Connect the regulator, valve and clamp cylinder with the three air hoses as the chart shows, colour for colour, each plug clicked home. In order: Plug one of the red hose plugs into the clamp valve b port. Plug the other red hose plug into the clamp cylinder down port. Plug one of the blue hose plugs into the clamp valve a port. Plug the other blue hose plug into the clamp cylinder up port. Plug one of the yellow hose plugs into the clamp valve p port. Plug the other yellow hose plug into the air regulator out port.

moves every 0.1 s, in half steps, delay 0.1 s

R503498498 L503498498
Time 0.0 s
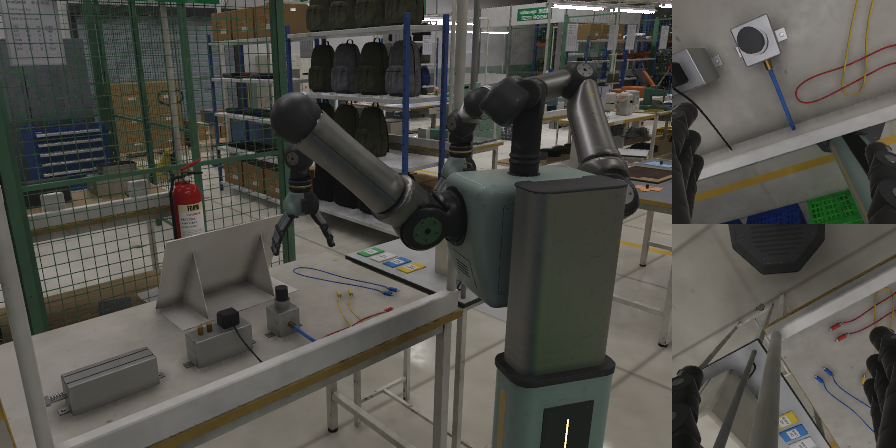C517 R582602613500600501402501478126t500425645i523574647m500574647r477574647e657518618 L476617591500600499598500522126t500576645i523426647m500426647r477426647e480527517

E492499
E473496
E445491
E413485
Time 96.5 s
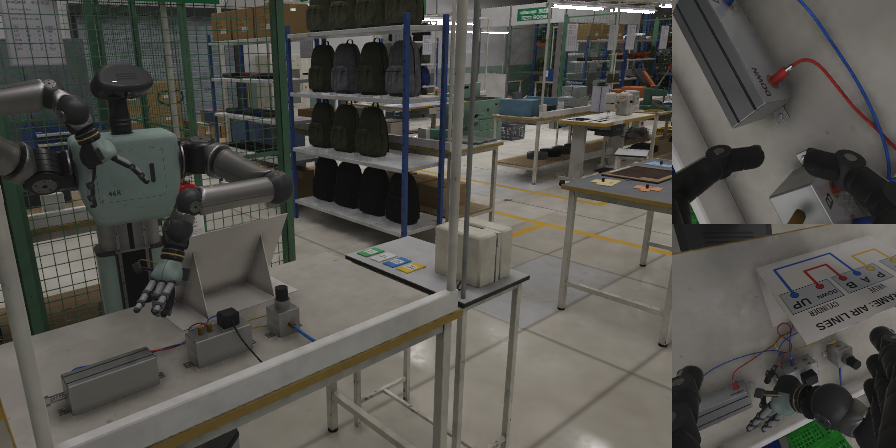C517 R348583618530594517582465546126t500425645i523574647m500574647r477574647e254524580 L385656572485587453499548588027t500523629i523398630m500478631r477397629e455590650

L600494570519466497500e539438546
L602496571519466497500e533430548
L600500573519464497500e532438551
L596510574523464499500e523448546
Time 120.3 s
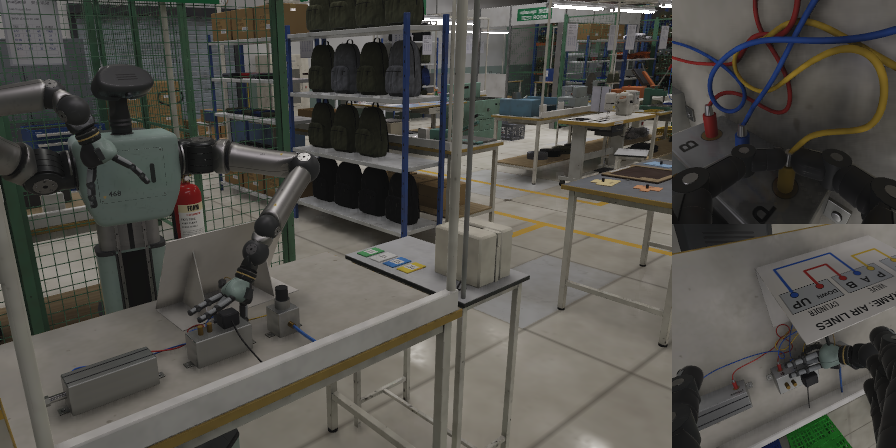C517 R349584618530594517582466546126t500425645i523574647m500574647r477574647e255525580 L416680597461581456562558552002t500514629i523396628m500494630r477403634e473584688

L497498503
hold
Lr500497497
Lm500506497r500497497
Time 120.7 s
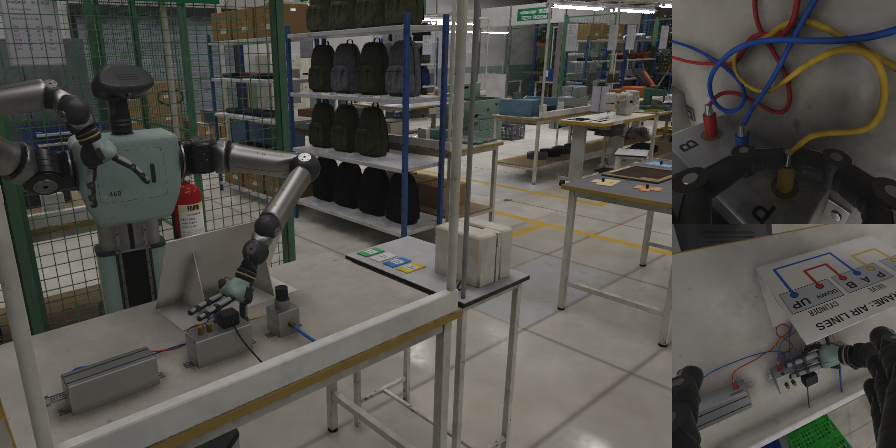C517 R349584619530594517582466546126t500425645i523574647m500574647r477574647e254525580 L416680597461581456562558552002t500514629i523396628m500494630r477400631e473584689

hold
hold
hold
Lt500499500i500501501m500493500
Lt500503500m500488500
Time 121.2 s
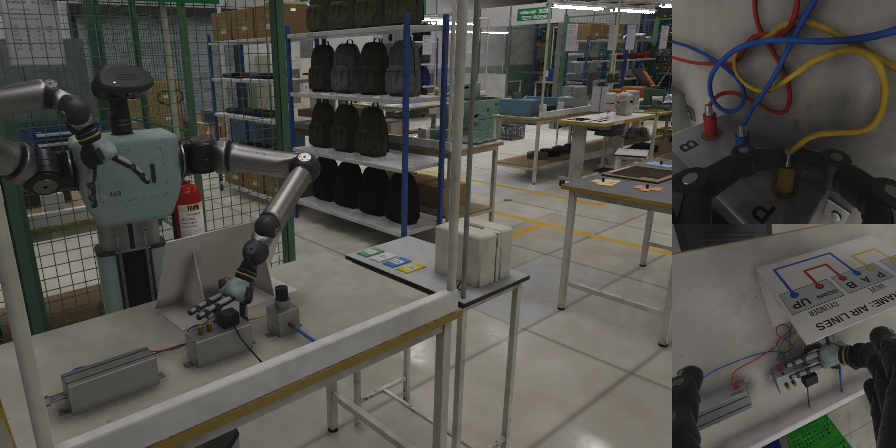C517 R349584619530594517582466546126t500425645i523574647m500574647r477574647e254525580 L416680597461581456562558552002t500514629i523396628m500494631r477397629e473584689

L498498501t500507499m500483499
L500500500t500511500m500486500
L501500502m500493500r500500501e499494493
L501498504t500505500
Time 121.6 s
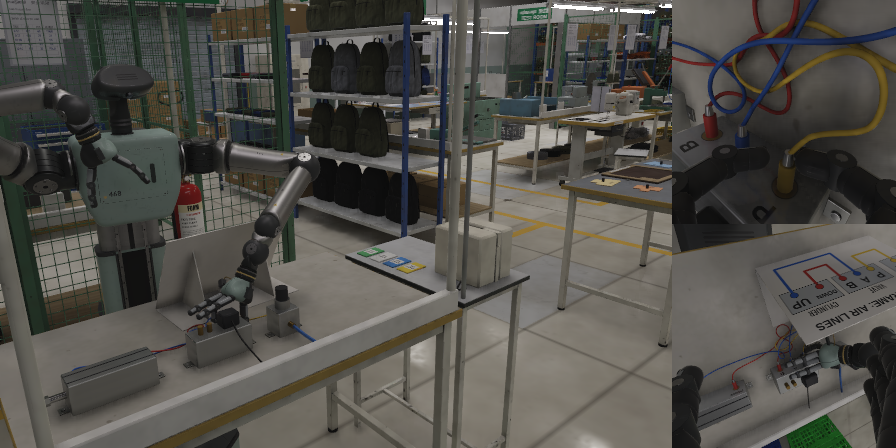C517 R349583619530594517582466546126t500425645i523574647m500574647r477574647e254525580 L416680597461581456562559552021t500519629i523397629m500480630r477397629e473584689

L505486509t500501500m500501500
L510472515
L511450522
L510434531502496499500
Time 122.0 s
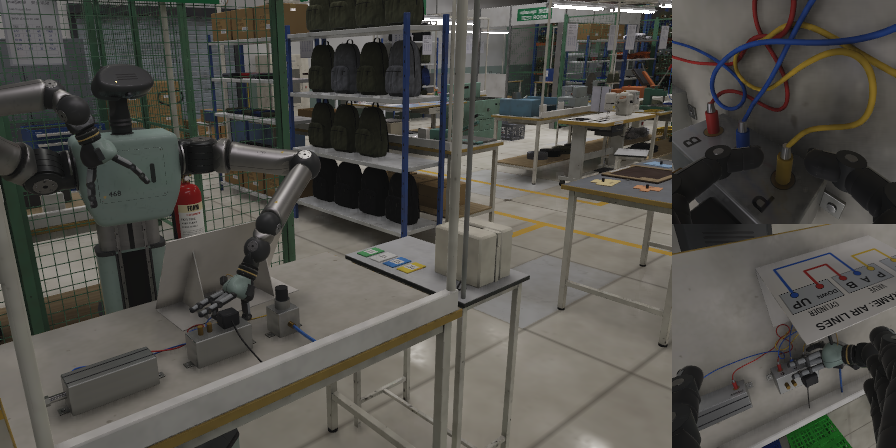C517 R349584619530594517582466546126t500425645i523574647m500574647r477574647e254525580 L417677599461581456562558552027t500523629i523397629m500478630r477398630e474582691

L521422532506478492500
L536416527511460485500
Re502502499 L552414522517444480500e500446506
L562420521523432478500e497438471
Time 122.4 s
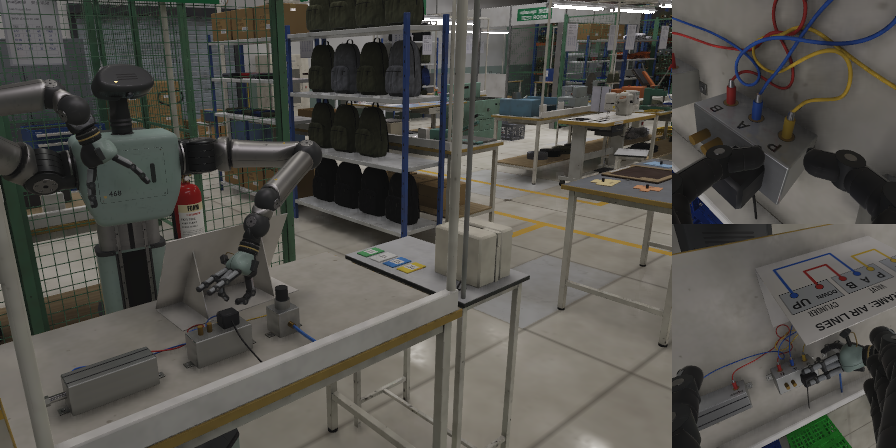C517 R349583619530594517582466546126t500425645i523574647m500574647r477574647e254525580 L423661605473584454556553563027t500523629i523397629m500479630r477398630e475575701

L567430524524428482500e494444458
L571444535522426489500e492450465
L571468553519426497500
L569490567514430504500
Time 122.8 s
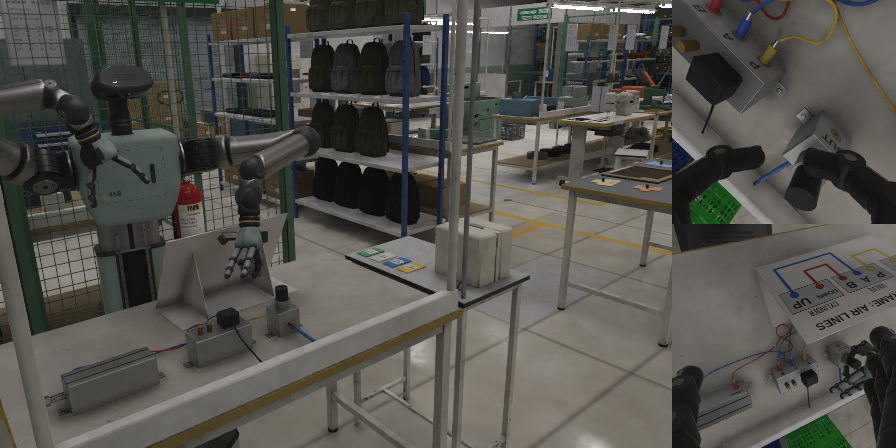C517 R349584618530594517582466546126t500425645i523574647m500574647r477574647e254525580 L438647611505593463520535591027t500523629i523397629m500479630r477399630e474563697

L568516578506432510500
L566538585500430513500
L557558583502428512500
L544572571508430509500
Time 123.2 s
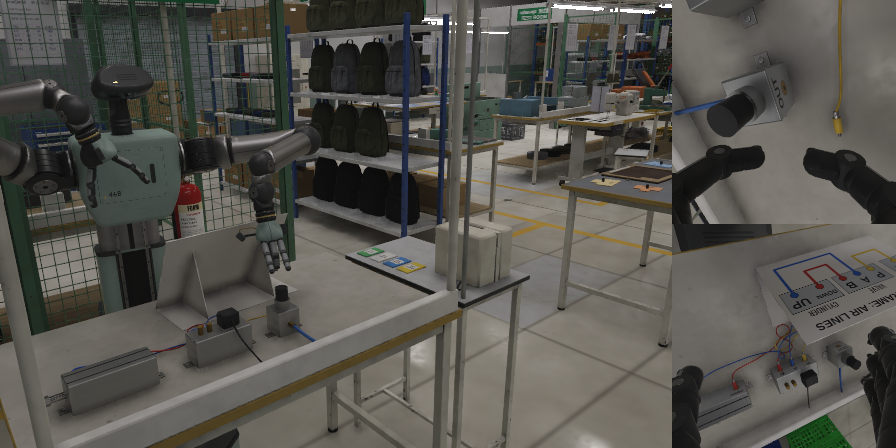C517 R349583619530594517582466546126t500425645i523574647m500574647r477574647e254525580 L453650627515595474469529590027t500523629i523397629m500479630r477399630e474566710

L524584545518438506500e504512458
L507582518525452505500e506504414
L498566504524466503500e502506409
L494544502518478503500
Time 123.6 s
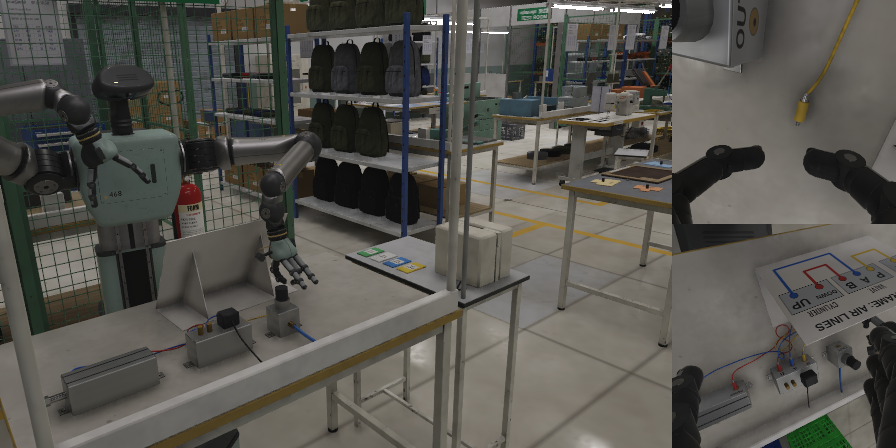C517 R349583619530594516582466546126t500425645i523574647m500574647r477574647e254525580 L460667638517598493429517569027t500523629i523397629m500479630r477399630e475570705

L495520504
hold
L498498504500500500500
hold
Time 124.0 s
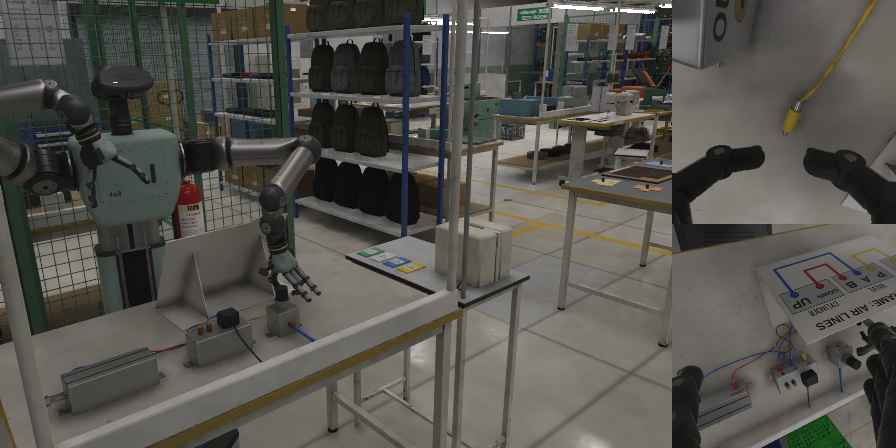C517 R349584619530594517582466546126t500425645i523574647m500574647r477574647e254525580 L459673639516599503423510563027t500523629i523397629m500479630r477399630e474571697

L499500498500498500500
L496514495500496500500
L492532494500494500500
L488544489
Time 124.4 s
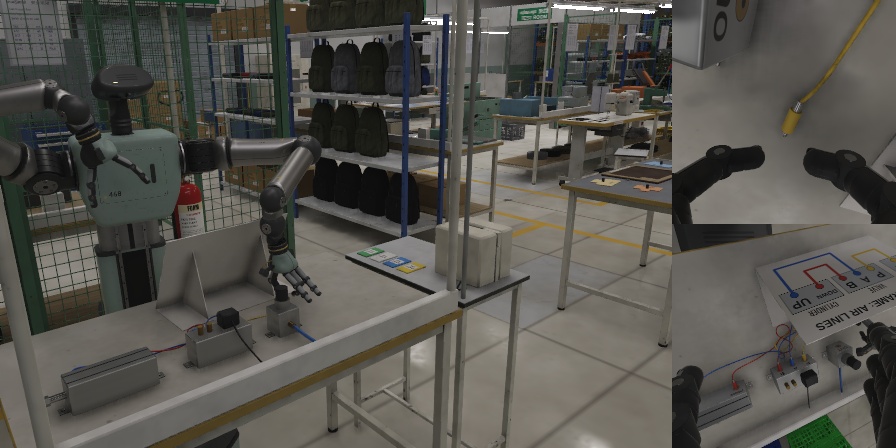C517 R349584619530594517582466546126t500425645i523574647m500574647r477574647e254525580 L459675638516599504422510561027t500523629i523397629m500479630r477399630e474572696

L488546489499496498500
L489540491
L495530497
L497522500
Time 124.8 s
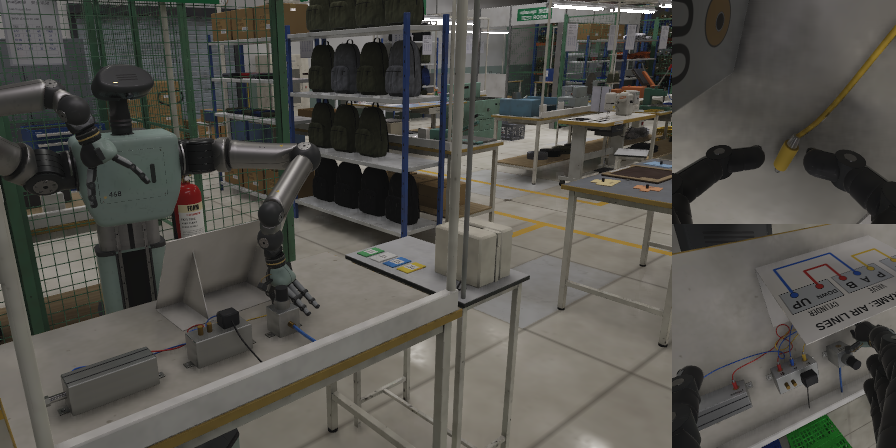C517 R349584619530594517582466546126t500425645i523574647m500574647r477574647e254525580 L457684636516599504420510559027t500523629i523397629m500479630r477399630e474577690

L498516501
L498510501
hold
L500506500t500501503
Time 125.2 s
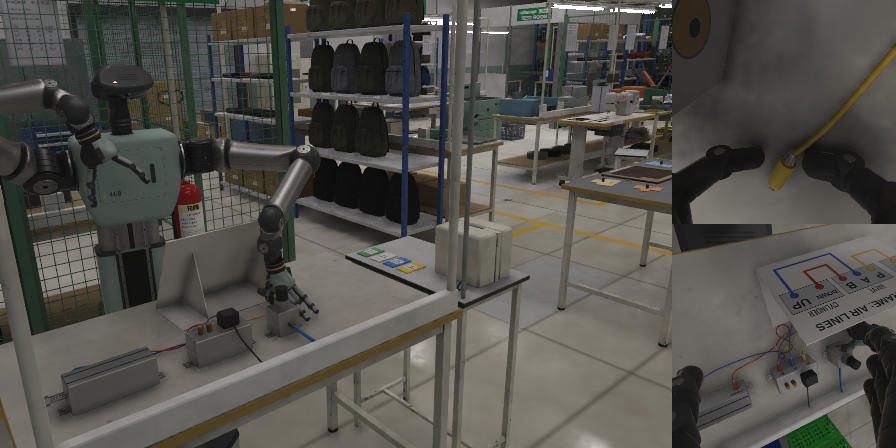C517 R348583619530594517582466546126t500425645i523574647m500574647r477574647e254525580 L457688636516599504420510559025t500522627i523397629m500479630r477399630e473578689

Lt500502503
Lt500501503m500501500
Lt500498503m500504501
hold
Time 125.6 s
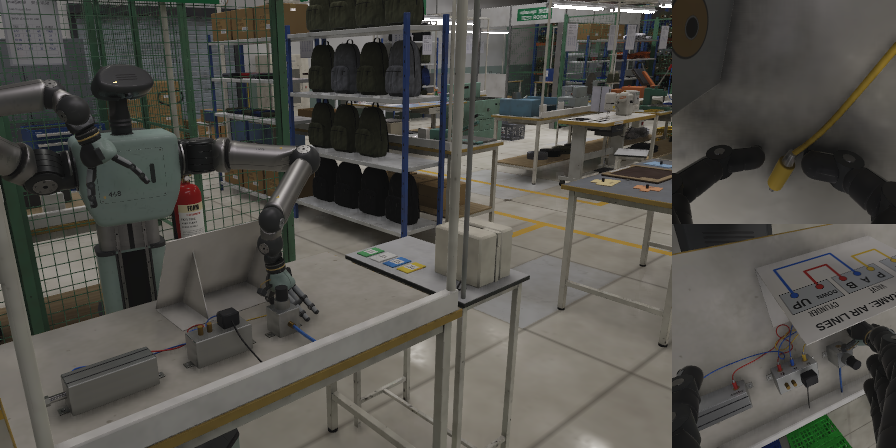C517 R348584619530594517582466546126t500425645i523574647m500574647r477574647e254525580 L457688636515599504420510559025t500521627i523397629m500479630r477399630e474578689

Lt500498502m500505500
Lt500498502m500505500
Lt500498502m500505500
Lm500505500
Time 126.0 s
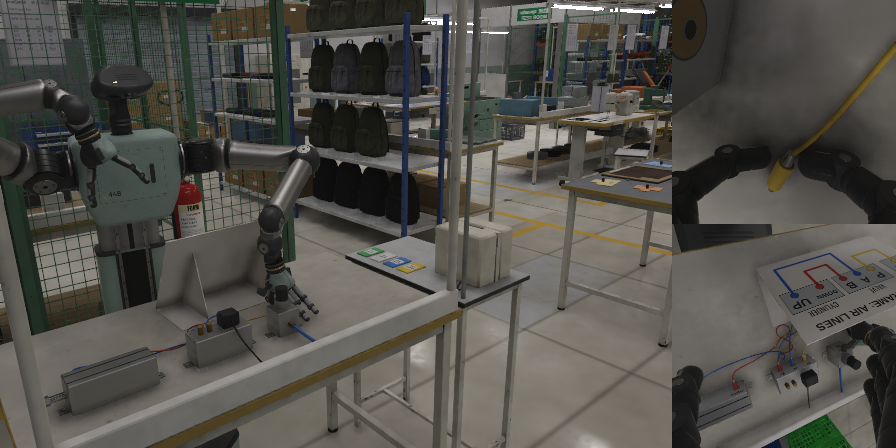C517 R348584619530594517582466546126t500425645i523574647m500574647r477574647e254525580 L457688636515599504420510559017t500519627i523397629m500484631r477399630e473578689

Lt500498502m500505500
Lt500498502m500505500
Lt500498502m500505500
Lt500497502m500505500
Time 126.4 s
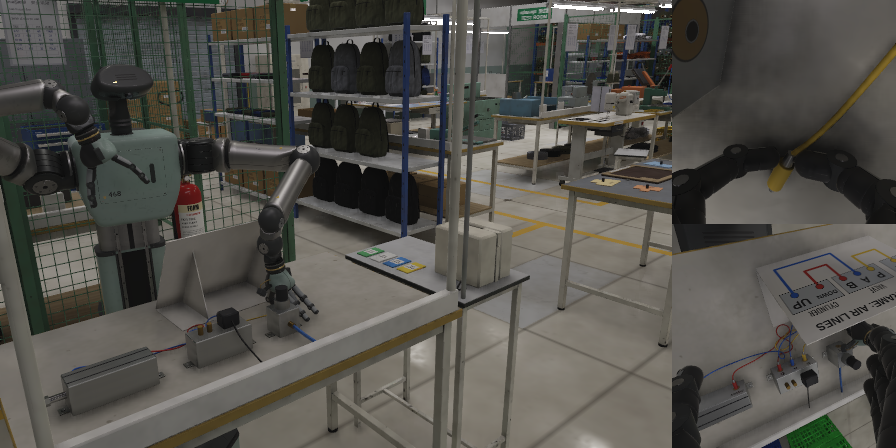C517 R348583619530594517582466546126t500425645i523574647m500574647r477574647e254525580 L457688636515599504420510559009t500516627i523397629m500490631r477399630e473578689

Lt500497502m500505500
L501504502500500500500t500497502m500499500
Lt500500501i500501501m500503498r500499499
Lt500498500i500505504m500507497r500502501
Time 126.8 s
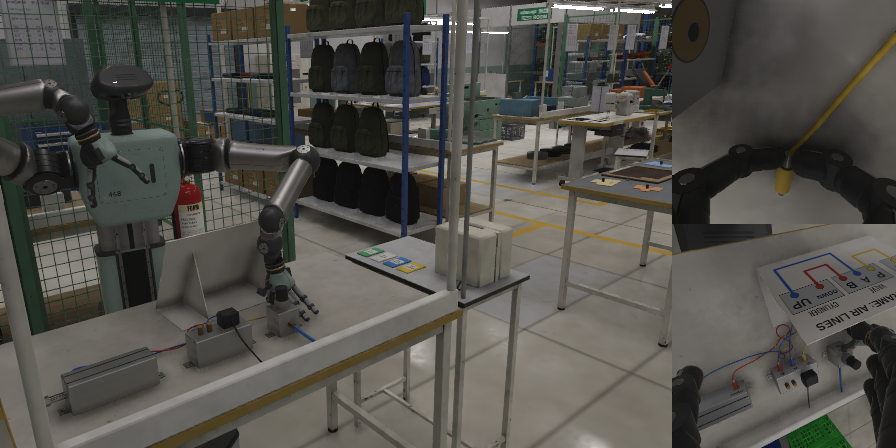C517 R348584619530594517582466546126t500425645i523574647m500574647r477574647e254525580 L457688636515599504420510559004t500514628i523397629m500492631r477399630e474578689

Lt500497499i500506505m500510495r500505504
Li500506505r500507506
Li500506505r500506505
Li500506505r500504503
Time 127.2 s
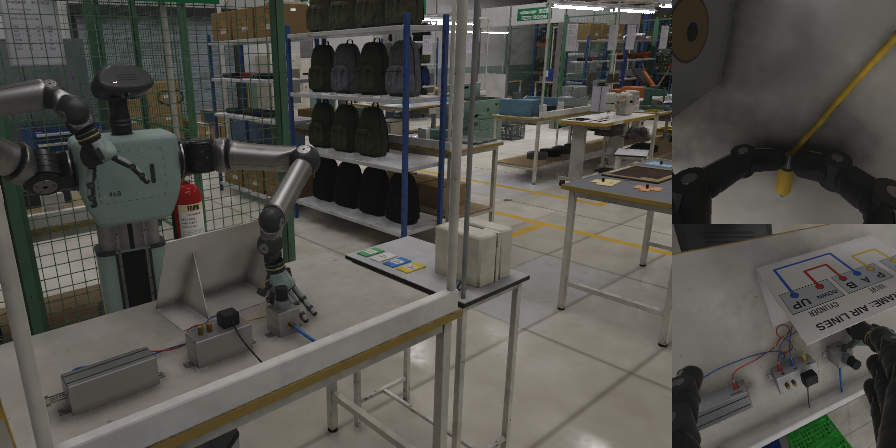C517 R348583619530594517582466546126t500425645i523574647m500574647r477574647e254525580 L457688636515599504420510559002t500514627i523403634m500494630r477406637e474578689

Li500507505r500504502
Li500507504r500503502
L501500502t500495499i500505504m500510495
L501486502t500494498i500507504m500511493r500505503
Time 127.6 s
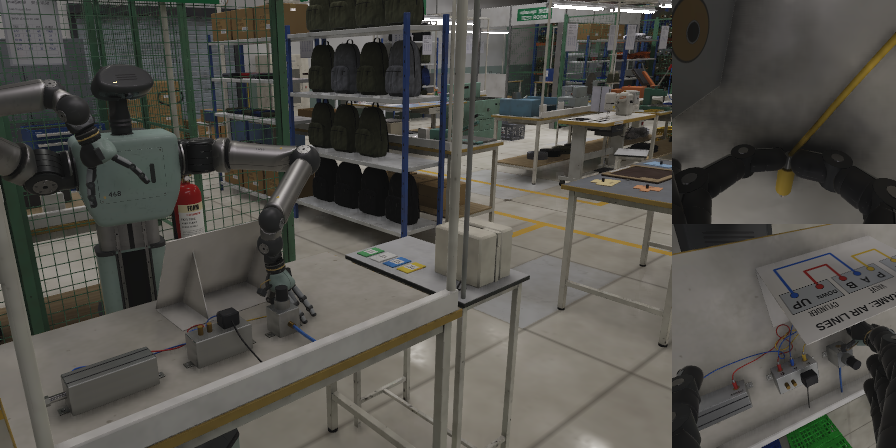C517 R348583619530594517582466546126t500425645i523574647m500574647r477574647e254525580 L457688636515599504420510559002t500514627i523409638m500494630r477411639e474578689

L503466503i500507504m500512493r500504502e502480506
L502446506499506498500i500505503m500511494e503470516
L507432512496518495500t500496499i500505503m500507496r500503502
L523424528491540492500t500497499i500504502m500506497r500504502
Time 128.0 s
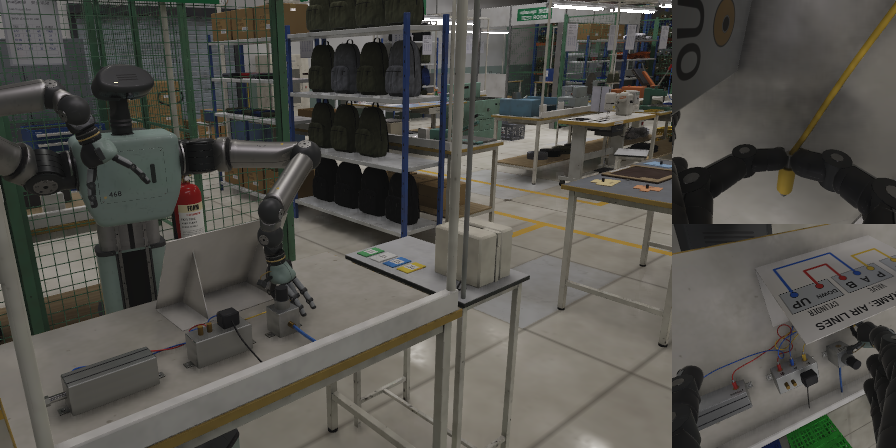C517 R349583619530594517582466546126t500425645i523574647m500574647r477574647e254525580 L458680636516599502422511562001t500514628i523416642m500495631r477415642e474575691

L538420539485560489500t500496499i500502501r500503502
L536422527481572490500t500495498m500507495r500501500
L526426507479576491500i500501500m500509495r500501500
L513434478481578493500t500494497m500510494
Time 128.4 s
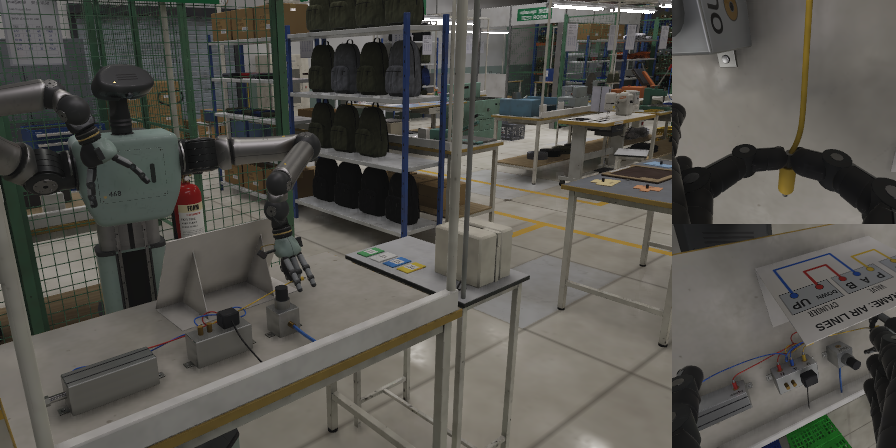C517 R349583619530594517582466546126t500425645i523574647m500574647r477574647e254525580 L465663641520596481459525587002t500514629i523418644m500495631r477418643e473572717

L498446457482578494500t500493497m500511493r500502501
L477470451480580498500t500492496i500503501m500512492r500503501
L457498461480580504500m500513492r500503501
L436524473479580510500r500503501
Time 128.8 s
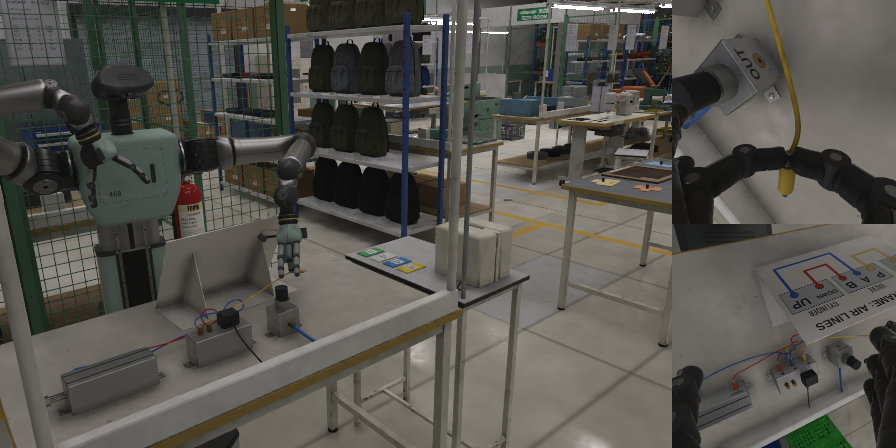C517 R349584618530594517582466546126t500425645i523574647m500574647r477574647e254525580 L462654633504592460514539591001t500513629i523421644m500495631r477420644e469574733

L423544483481578511500
L420558489483576514500
L424568488487572516500e521502444
L446570488492550512500e520500436
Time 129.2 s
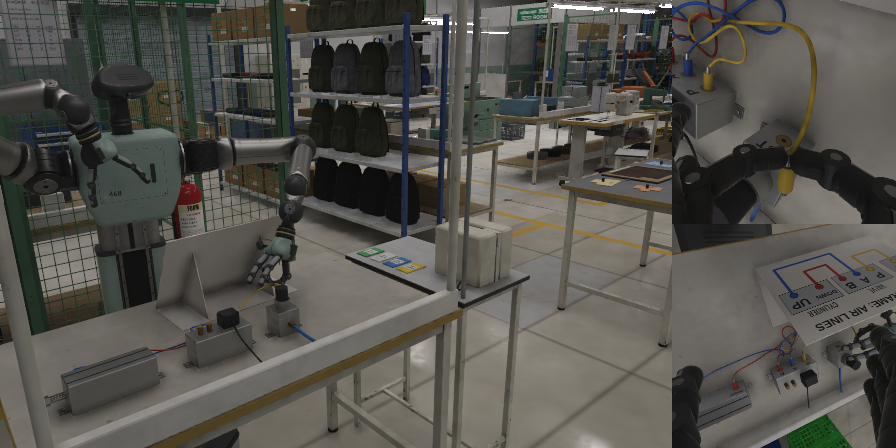C517 R349583619530594516582466546126t500425645i523574647m500574647r477574647e254525580 L446664629470584455556553564001t500513629i523422645m500495631r477422645e469576733

L474564491495526507500
L491554495500512503500
L499540498500504500500
L500520500t500494497m500510494
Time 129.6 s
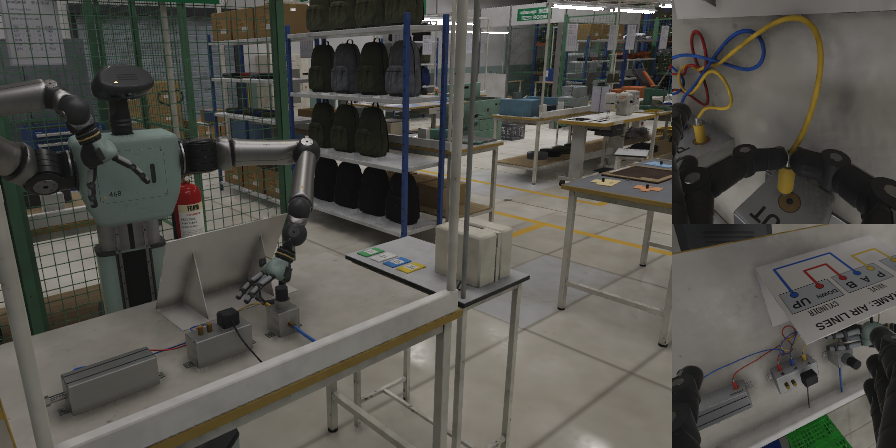C517 R349583619530594517582466546126t500425645i523574647m500574647r477574647e254525580 L441677627458582460565557551001t500513629i523422645m500495631r477422645e473577721

Lt500496498m500507496
L497500500i500499500r500499500
hold
Lt500495498i500498499m500508495
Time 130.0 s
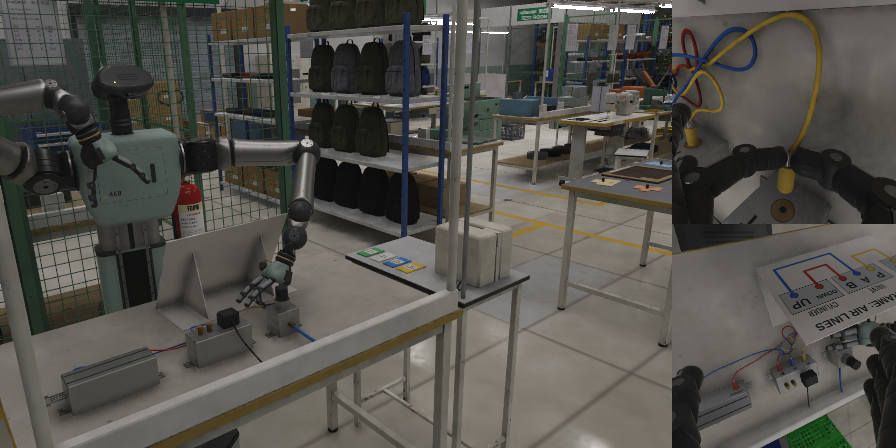C517 R349583619530594517582466546126t500425645i523574647m500574647r477574647e254525580 L441679627459582460565557550001t500514629i523422645m500495631r477421645e473578719

Li500500499m500509495
Li500501500r500501500
hold
hold
L505498491499496498500
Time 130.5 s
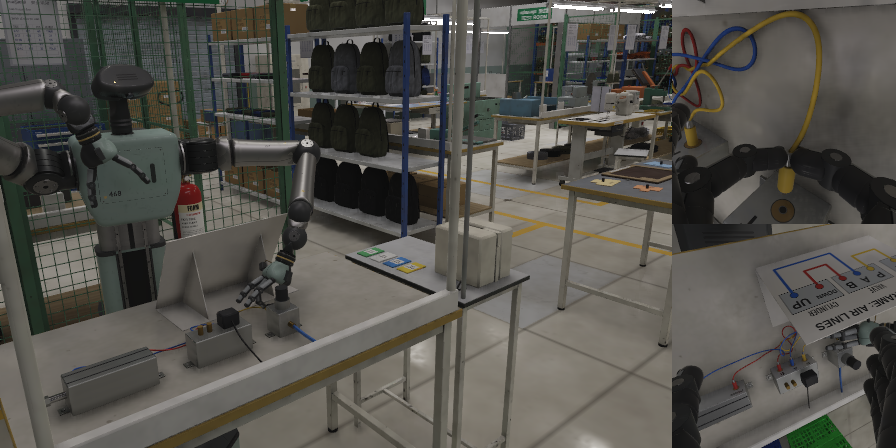C517 R349583619530594517582466546126t500425645i523574647m500574647r477574647e254525580 L441679626459582460565557550001t500514629i523422644m500495631r477422645e473578719

L512500480497494497500
L513500478499496498500
L511498483499498498500
L508496485
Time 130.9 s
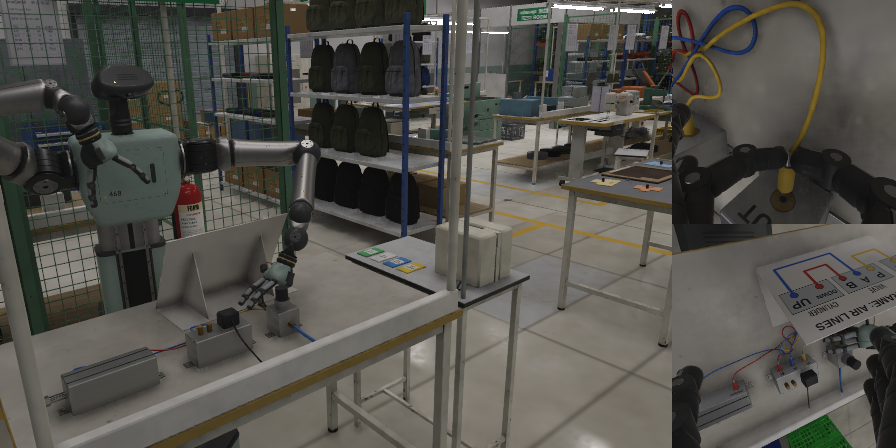C517 R349583619530594517582466546126t500425645i523574647m500574647r477574647e254525580 L443679623461582458564557552001t500514629i523422645m500495631r477422645e473578717

L508496488
L511494485t500494497m500510494
L513492481t500493496m500511493
L516490476497498500500t500492495m500513491
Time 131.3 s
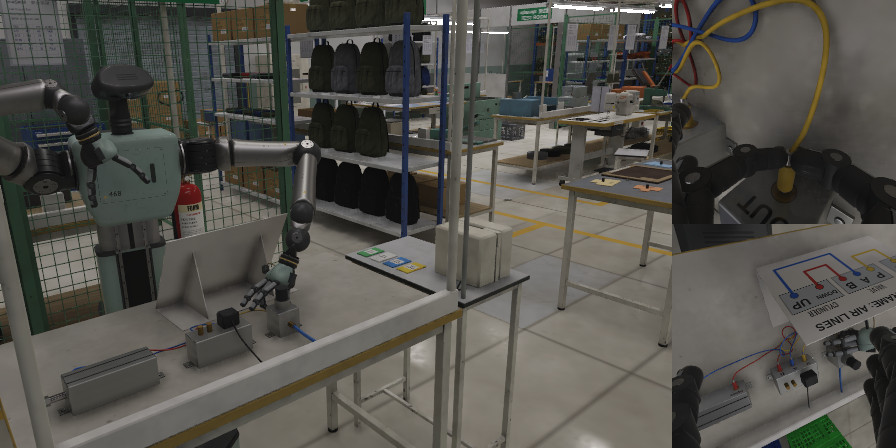C517 R349583619530594517582466546126t500425645i523574647m500574647r477574647e254525580 L445679621461582458564557552001t500514629i523422645m500495631r477422645e474578715

L519488473t500491495m500514491
Lt500490494m500515489
L515490480t500488493m500517488
hold
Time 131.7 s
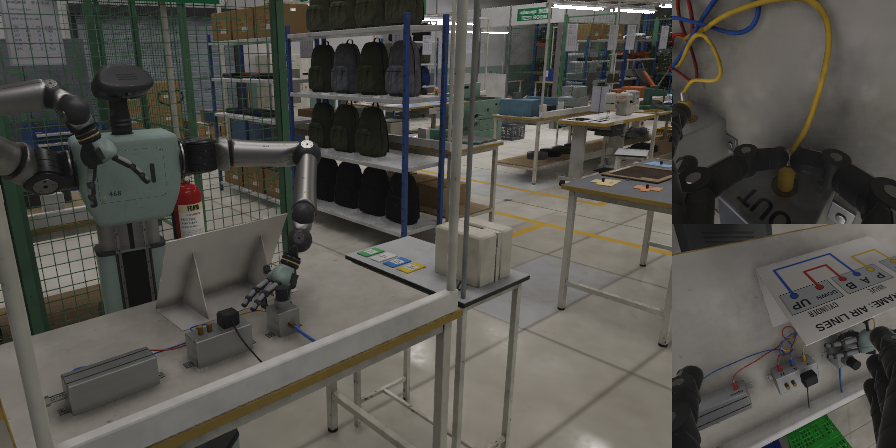C517 R348583619530594517582466546126t500425645i523574647m500574647r477574647e255525580 L446679620460582458563557553001t500514629i523422645m500496631r477422645e474578714

hold
L510492487
L505494493
L500496497
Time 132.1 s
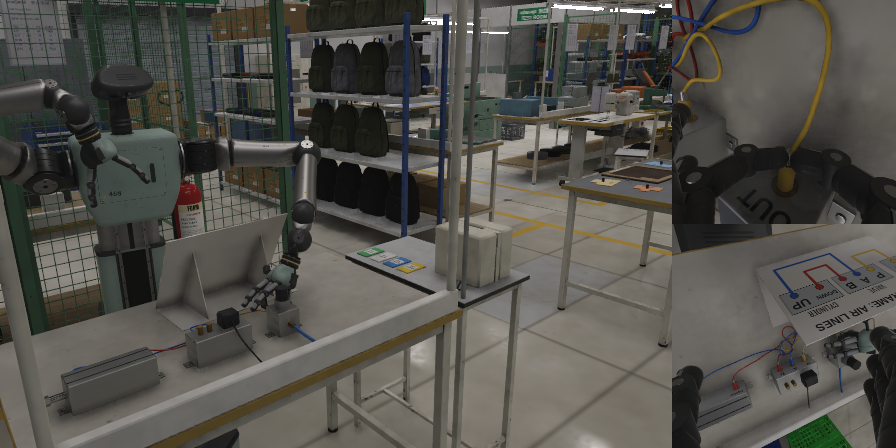C517 R349583619530594517582466546126t500425645i523574647m500574647r477574647e255525580 L446679620461582458563557553000t500514629i523422645m500496632r477422645e474578714

L497498503
hold
hold
Lt500490495m500515490
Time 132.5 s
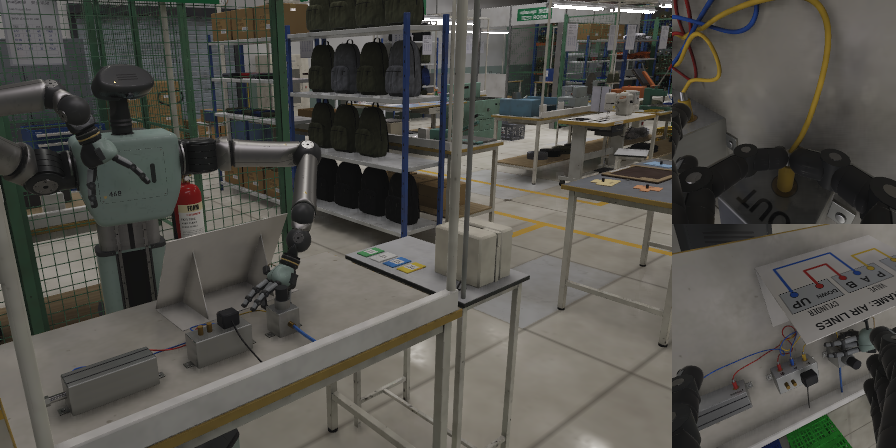C517 R349584618530594517582466546126t500425645i523574647m500574647r477574647e255525580 L446679620461581457563558552000t500513629i523422645m500496632r477422645e474578715

Lt500495496i500494497m500508493r500494497
L498498501t500503498i500484491m500494497r500486492
L501500502t500509501i500480488m500485499r500481489
Lt500510501i500482489m500483499
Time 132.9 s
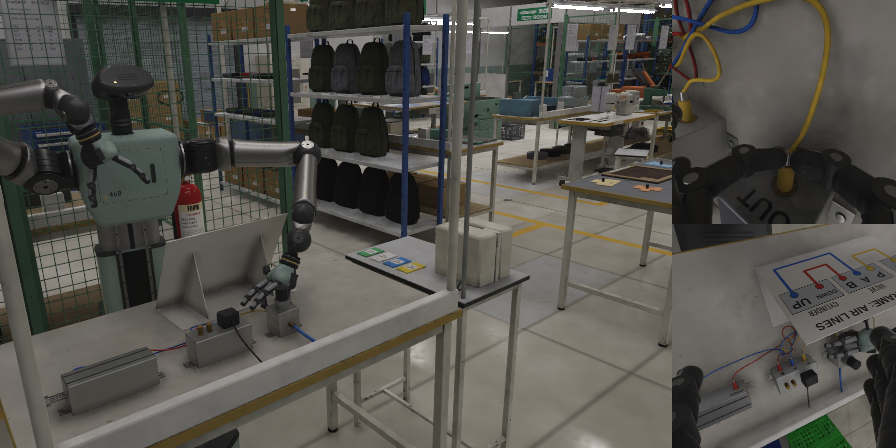C517 R349584619530594517582466546126t500425645i523574647m500574647r477574647e254525580 L446679620461581457563558552003t500514628i523413640m500493630r477414641e474578715

L501498504t500509501i500488491m500486501r500489492
L503486510t500505500m500494501r500492494
L507470515t500502499
L508450522
